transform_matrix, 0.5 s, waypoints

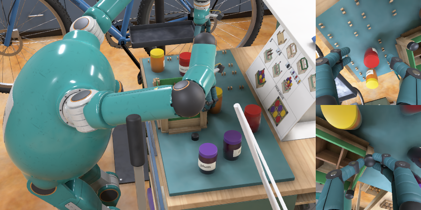R 448 -98 992, 0 0 -100, 50 -87 0, 15, tips 0 -16 144, 12 16 146, -12 16 146. L 506 223 1047, 0 0 -100, -50 -87 0, 77, tips 0 47 145, 12 -46 146, -12 -46 147. Base. Camera 177 -1278 1935, 8 78 -62, 99 -13 -4
right matrix: 0.867 0.499 0.001 0.448 0.499 -0.867 -0.002 -0.098 0.000 0.002 -1.000 0.992; gripper: 0.015; thumb: 0.000 -0.016 0.144; index: 0.012 0.016 0.146; middle: -0.012 0.016 0.146
left matrix: 0.869 -0.495 0.001 0.506 -0.495 -0.869 -0.001 0.223 0.001 0.001 -1.000 1.047; gripper: 0.077; thumb: 0.000 0.047 0.145; index: 0.012 -0.046 0.146; middle: -0.012 -0.046 0.147
base: 0.000 0.000 0.000

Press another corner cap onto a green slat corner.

right matrix: 0.867 0.499 0.000 0.448 0.499 -0.867 -0.002 -0.098 -0.001 0.002 -1.000 0.984; gripper: 0.001; thumb: 0.000 0.010 0.130; index: 0.012 -0.005 0.137; middle: -0.012 -0.006 0.137
left thumb: 0.000 0.048 0.145; index: 0.012 -0.047 0.146; middle: -0.012 -0.047 0.146
